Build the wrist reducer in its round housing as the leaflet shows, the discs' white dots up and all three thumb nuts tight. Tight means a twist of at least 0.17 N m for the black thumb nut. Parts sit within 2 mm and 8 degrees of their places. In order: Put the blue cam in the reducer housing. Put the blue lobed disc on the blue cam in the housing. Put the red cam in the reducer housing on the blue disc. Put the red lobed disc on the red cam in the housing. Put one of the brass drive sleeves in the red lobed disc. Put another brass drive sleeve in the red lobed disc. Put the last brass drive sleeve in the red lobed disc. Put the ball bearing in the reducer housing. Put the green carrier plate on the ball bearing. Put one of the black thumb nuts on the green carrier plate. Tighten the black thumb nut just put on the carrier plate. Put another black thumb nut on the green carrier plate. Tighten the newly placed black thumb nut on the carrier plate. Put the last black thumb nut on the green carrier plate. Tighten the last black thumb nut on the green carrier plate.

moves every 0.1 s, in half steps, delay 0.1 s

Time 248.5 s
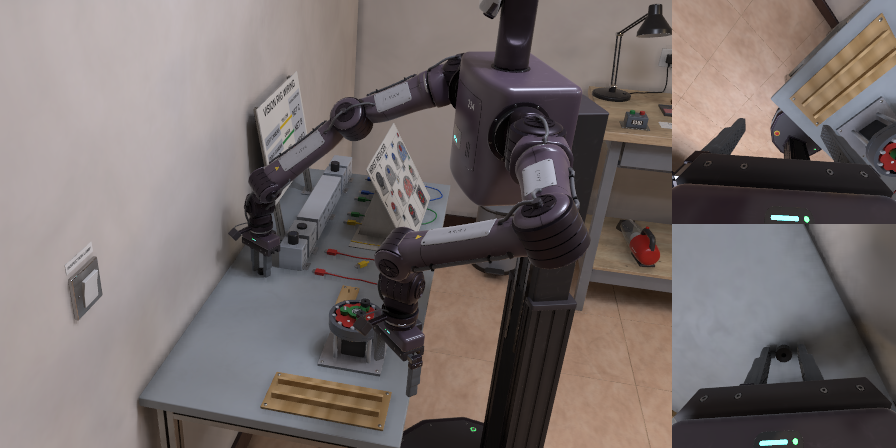C528 R454769672500600500427500568034e515652674 L535730518501600501453500588109e584623476

hold
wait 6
R506496501
hold
hold
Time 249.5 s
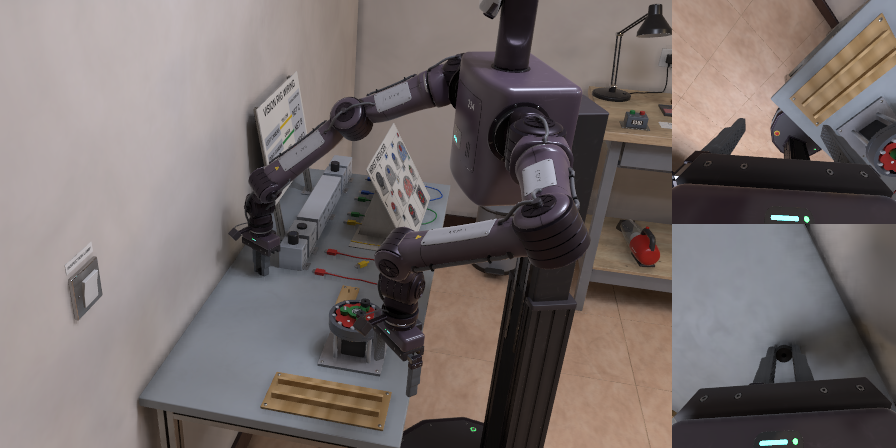C528 R455769672500600500427500568022e515651674 L535730518501600501453500588109e584623476

hold
R506492501
R506482501
R506464497500498500500
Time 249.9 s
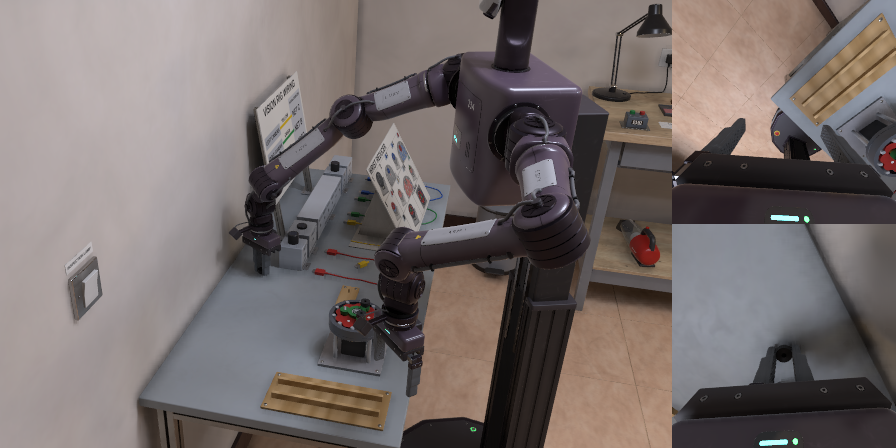C528 R455768672500600500427500568022e515651675 L535730518501600501453500588109e584623476

R511450492500494500500
R520436478500486500500
R531430462500480500500
R541432446500478498500
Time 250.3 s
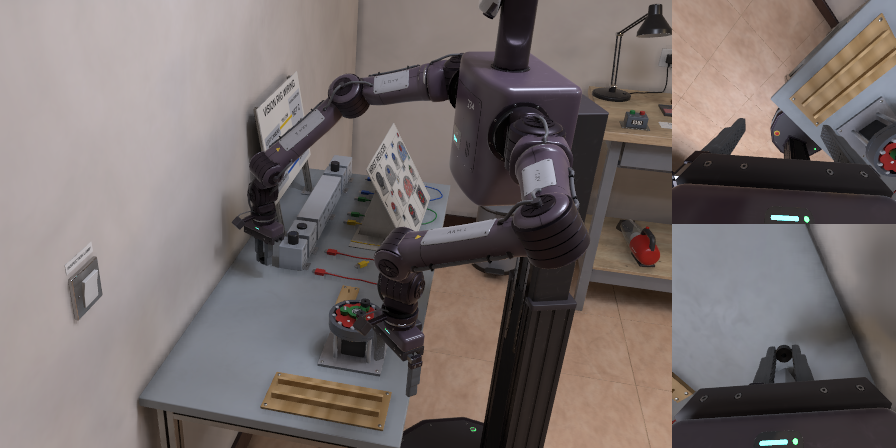C528 R458754667499600500420500561022e514636688 L535730518501600501453500588109e584623476

R547438436500476498500
R552444429500474500500
R555450426500472500500
R557456424500474498500
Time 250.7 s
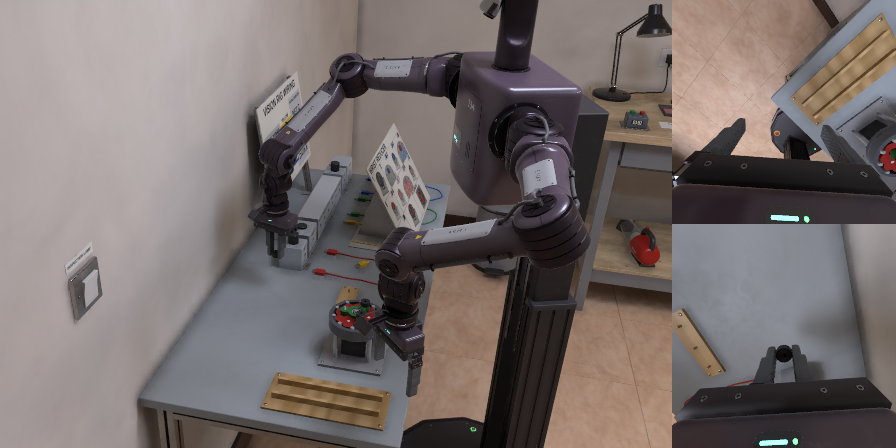C528 R468743653499600500411499546022e514629691 L535730518501600501453500588109e584623476

R557462422500474498500
R556466420500474500500
R556468420500474500500
R558472420500474498500
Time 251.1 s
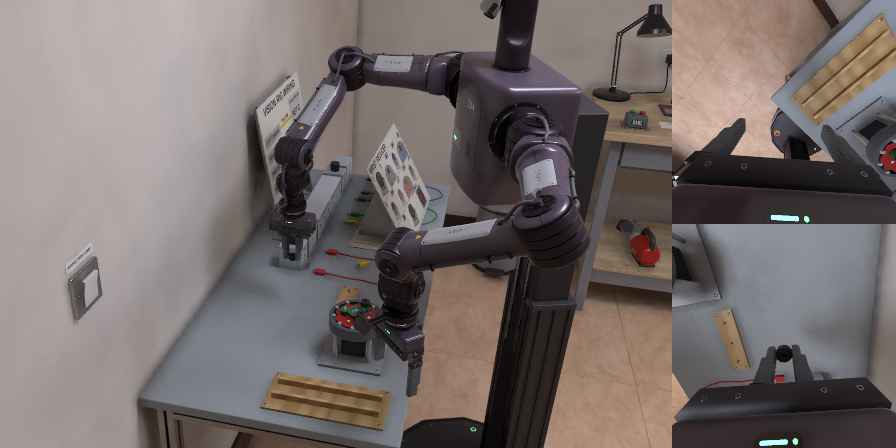C528 R481734634500600500403500525022e512623687 L535730518501600501453500588109e584623476

R560474419500474498500
R560478419500472500500e483486444
R560482418500472500500e484492436
R560486418500472500500e487498433
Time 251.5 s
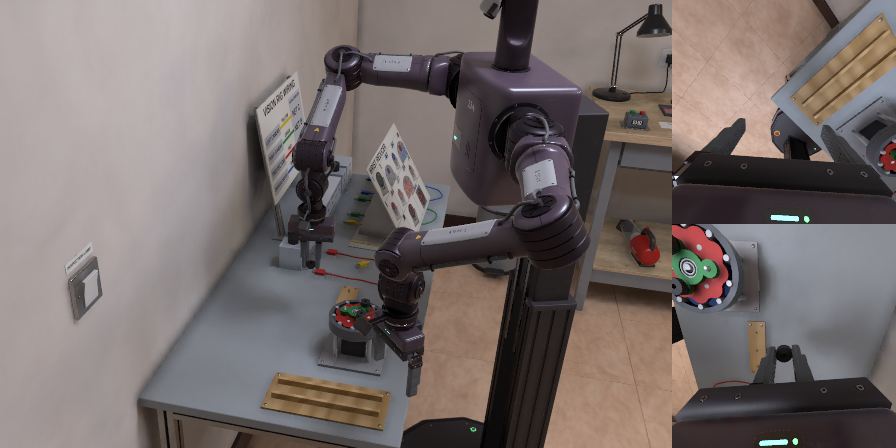C528 R492730618500600500400500506022e509621680 L535730518501600501453500588109e584623476

R562488419500472500500
R558494420500472500500
R557500424498472500500
R549508434498474500500
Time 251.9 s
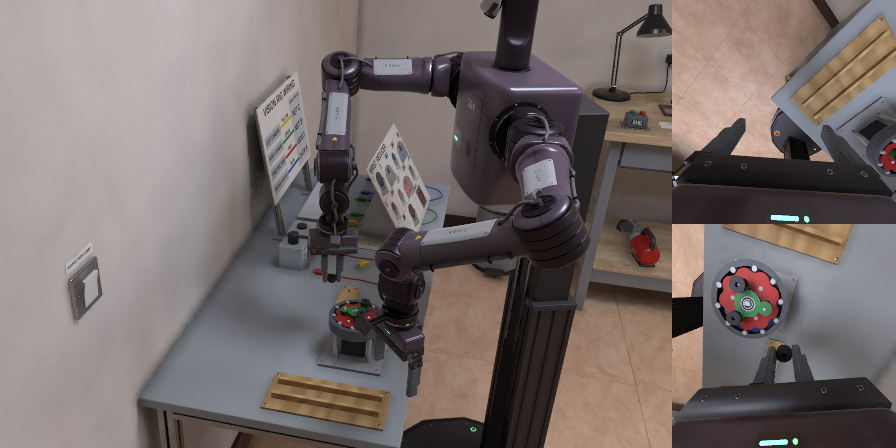C528 R507728597500600500402500482022e507621661 L535730517501600501453500588109e584623476

R539516448500478500500
R526524467500486500500
R515526483498492500500
R507522495
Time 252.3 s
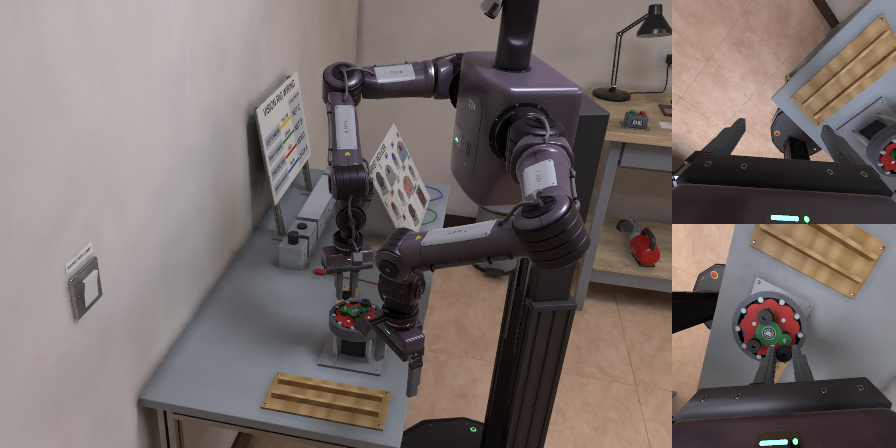C528 R512733588500600500404500471022e508624652 L535730517501600501453500588109e583623476

R502514502
R503506504
hold
hold
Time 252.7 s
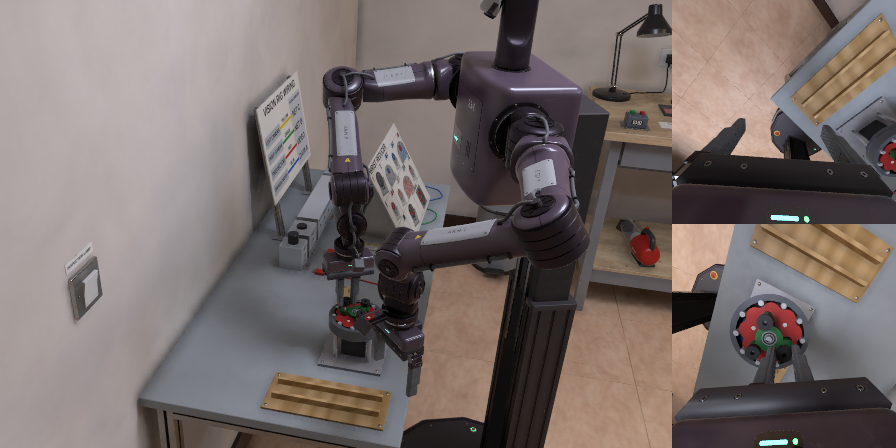C528 R513735588500600500405500470022e508626651 L535730518501600501453500588109e583623476

hold
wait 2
R499500504
hold
hold
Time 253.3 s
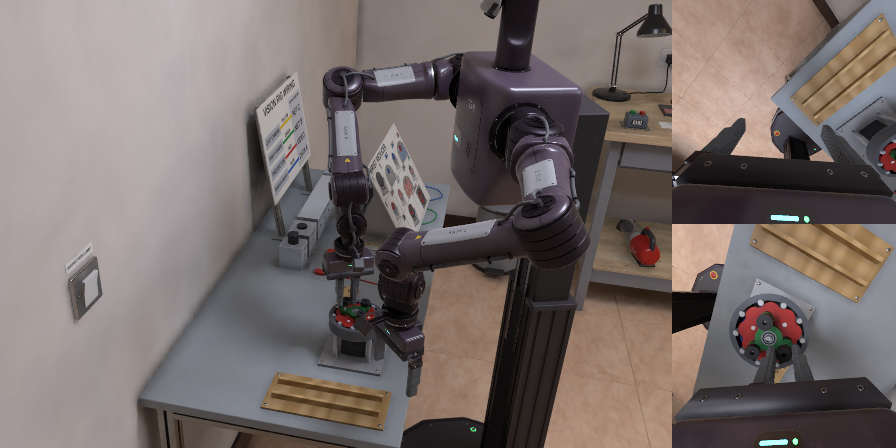C528 R513736588500600500405500470022e508626651 L535730518501600501453500588109e583623476

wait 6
R500498500
R498498498
R500500498
R500506500
R502508502
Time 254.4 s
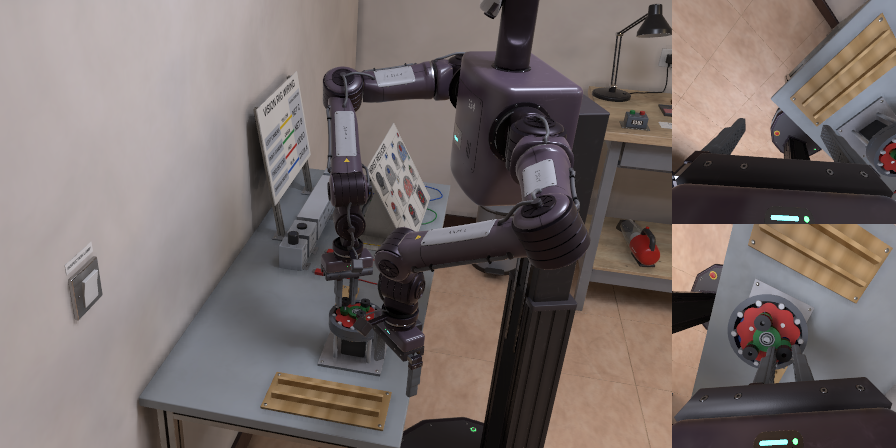C528 R512736588500600500404500470022e508626650 L535730518501600501453500588109e583623476

R503508504
R503506504
hold
R502500502
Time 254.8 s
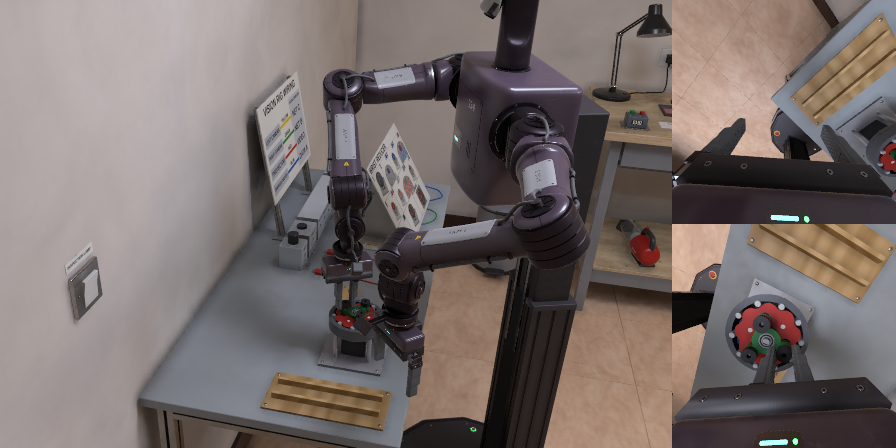C528 R512738588500600500404500470022e508628650 L535730518501600501453500588109e583623476

hold
hold
R502500502500530500504
R502500502500564500500
R502500502500588500500
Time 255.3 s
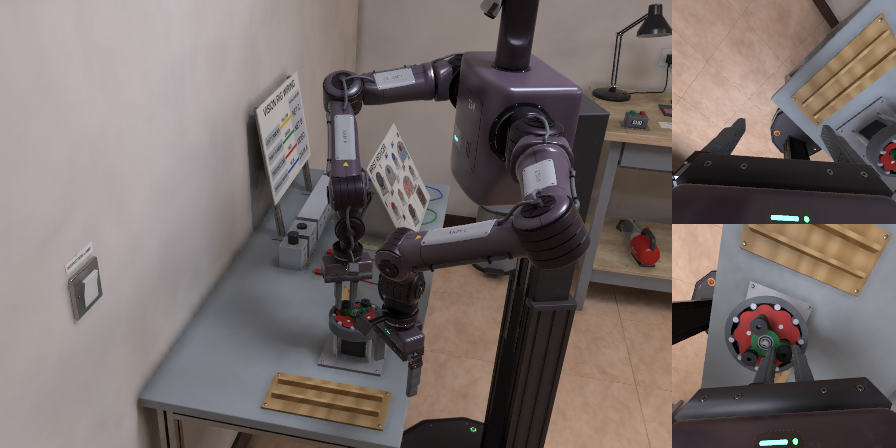C528 R512738588500600500400500493022e508630651 L535730518501600501453500588109e583623476

R502500502500602500500
R502500502500608500500
R502500502500610500500
R502500502500610500500
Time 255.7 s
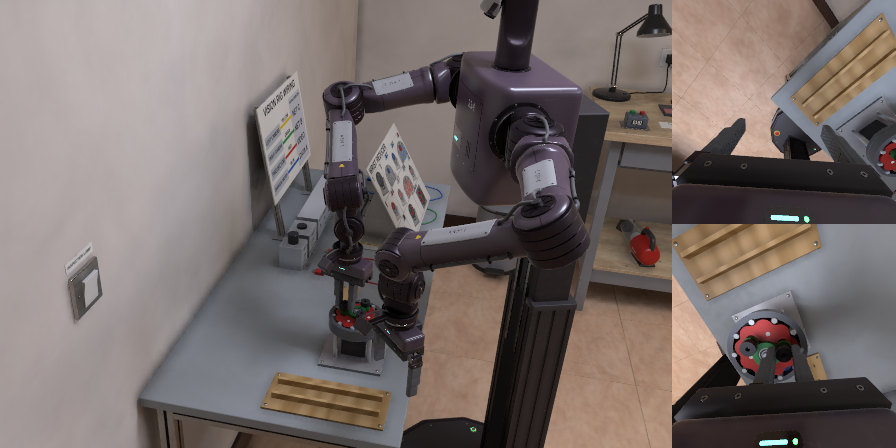C528 R512738588500600500419500559022e509636654 L535730518501600501453500588109e584623476

R502500502500608500500
R502500502500608500500e505522507
R502500502500608500500e502508500
R502500502500608500500e499496496
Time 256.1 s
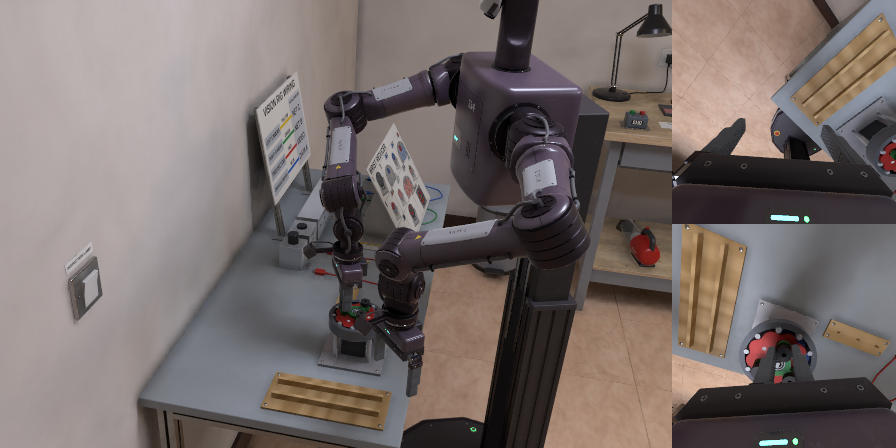C528 R512738588500600500499500600022e511642656 L535730518501600501453500588109e584623476

R502500502500608500500e500498498
R502500502500608500500e500500500
R500500502500608500500e502506500
R502500502500610500500e500498498
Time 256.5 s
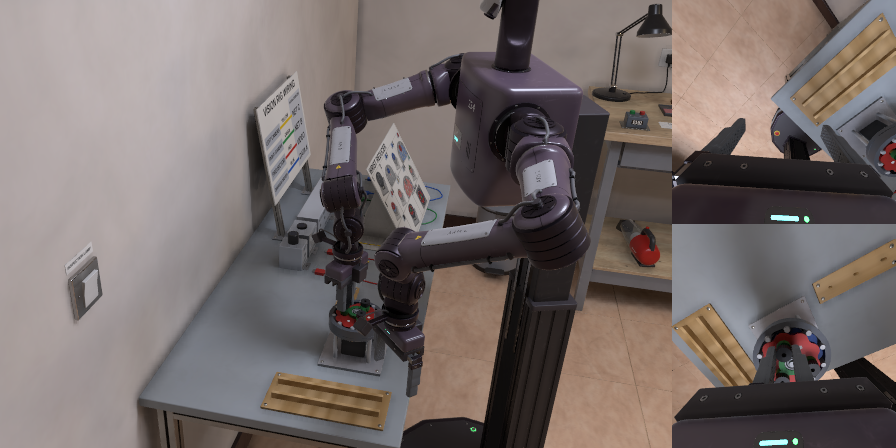C528 R512738588500600500566500575022e511642656 L535730518501600501453500588109e584623476

R502500502500610500500e500500498
R502500502500608500500e500498498
R502500502500608500500e502506500
R502500502500608500500e502504500
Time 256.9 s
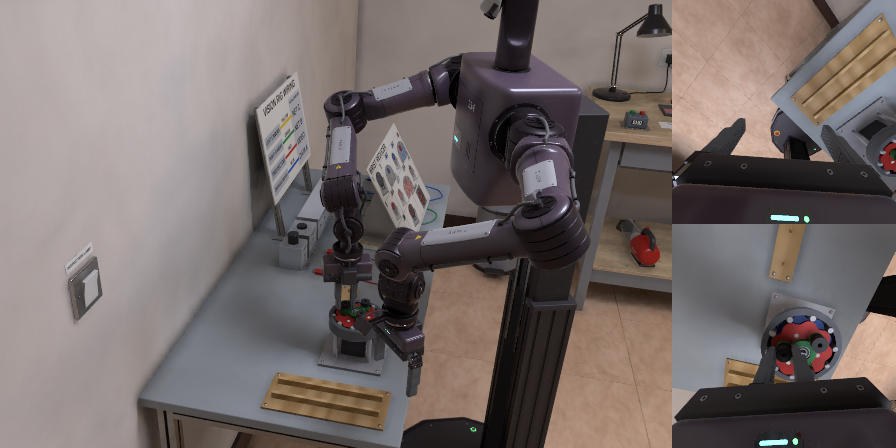C528 R512738588500600500600500502022e511642656 L535730518501600501453500588109e584623476

R502500502500610500500e500498498
R502500502500610500500e502504498
R502500502500606500500
R502500502500592500500e507520505
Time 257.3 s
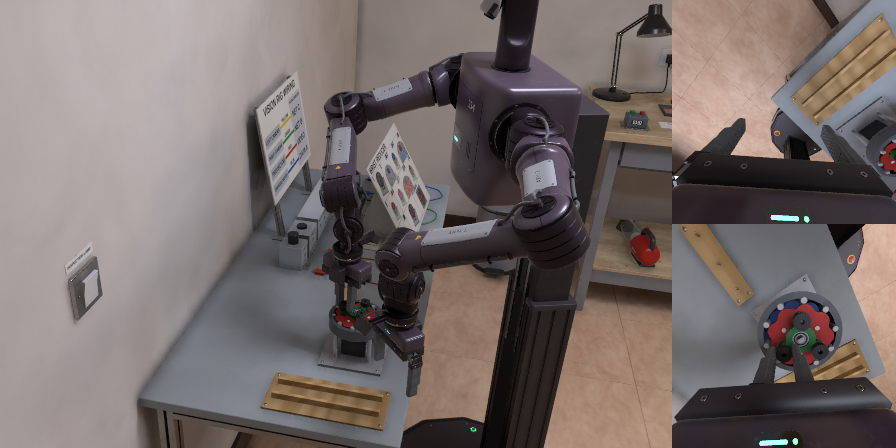C528 R512738588500600500569500428022e511643656 L535730518501600501453500588109e584623476

R502500502500574500510
R502500502500544500507
hold
hold
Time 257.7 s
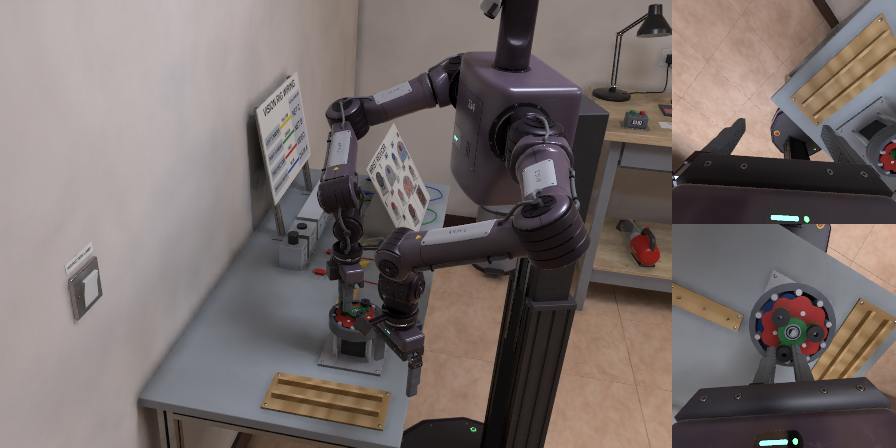C528 R512738588500600500530500405023e512647657 L535730518501600501453500588109e584623476

hold
hold
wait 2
R501498504
R501498506498496500500
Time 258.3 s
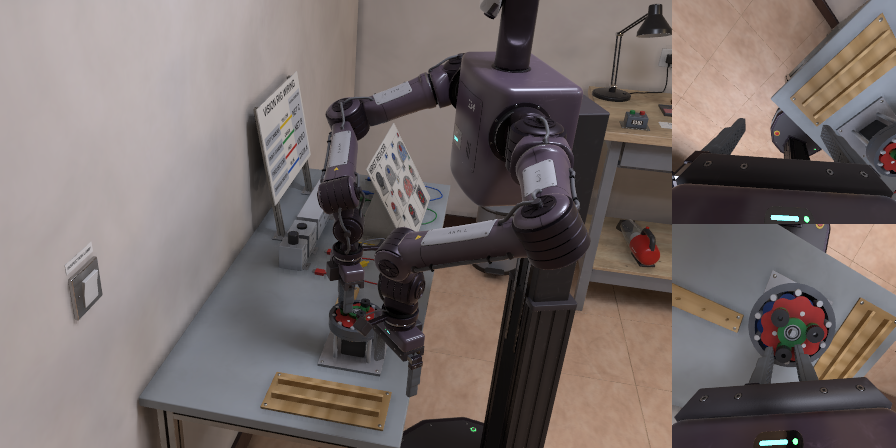C528 R512738588500600500530500405029e512647657 L535730518501600501453500588109e584623476

R503498506498478500500
R503498504500454500500
R502498502500424500500
R502500502500402500500e490468490
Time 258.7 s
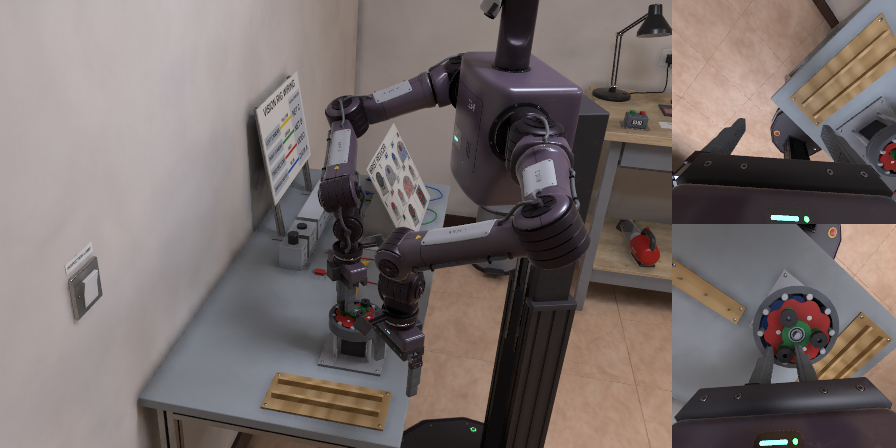C528 R512738588500600500553500415029e512646658 L535730518501600501453500588109e584623476

R502498502500394500500
R502498502500392500500
R501498504500390500500
R501498504498392500500e493464483
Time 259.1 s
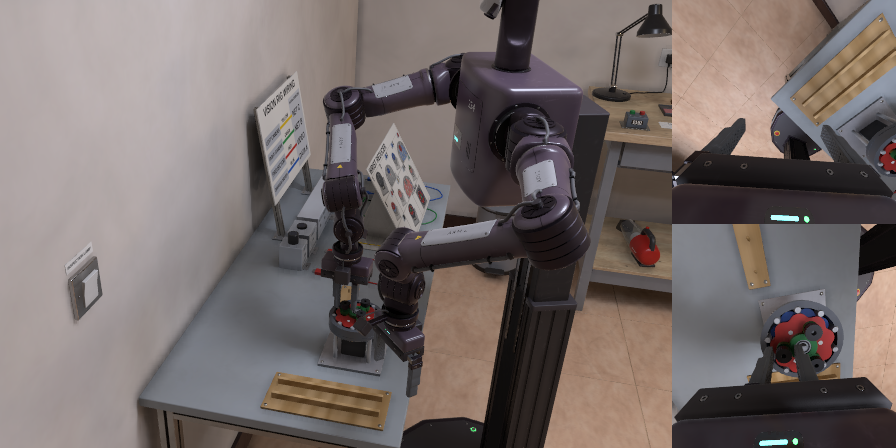C528 R512738588500600500598500481029e510639656 L535730518501600501453500588109e584623476

R502498502498392500500
R502498502500392500500
R502500502500392500500
R500500502498392500500e499464474
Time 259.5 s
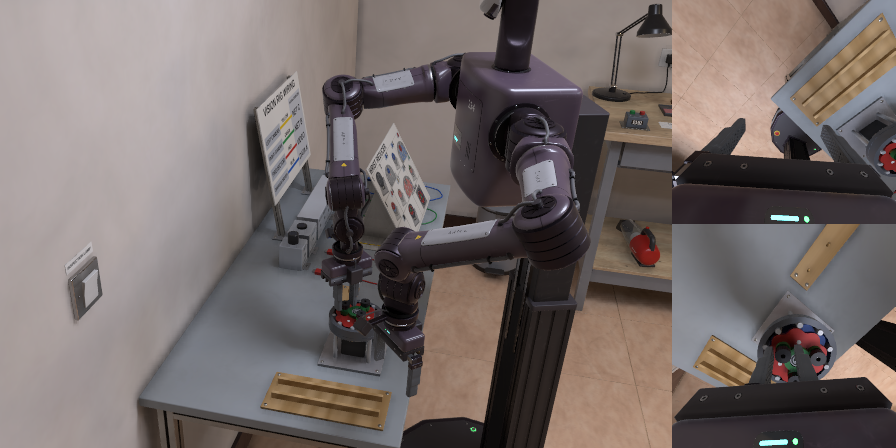C528 R512738588501600500581499559029e508632652 L535730518501600501453500588109e584623476

R501498504498392500500
R503498504498392502500
R502498502500392502500
R502498502500392500500e506464468
